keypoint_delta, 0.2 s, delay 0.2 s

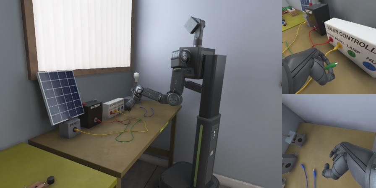R 264 351 1643, -85 43 -30, 9 68 73, 12, tips 14 22 90, 14 57 91, 5 37 62, -8 34 55, -18 32 50. L -99 424 1351, -19 88 43, 64 -22 74, 3, tips 15 -27 90, 16 -48 91, 5 -37 53, -8 -36 48, -18 -35 43. Base. Camera 477, 1 21 98, 100 -4 0

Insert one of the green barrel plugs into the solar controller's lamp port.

R500500501500497496500503502t500500500i500500500m500500500r500500500l500500500 L478514531480502488493501490t501495498i501504498m500500500r499500500l501501500 B500500500
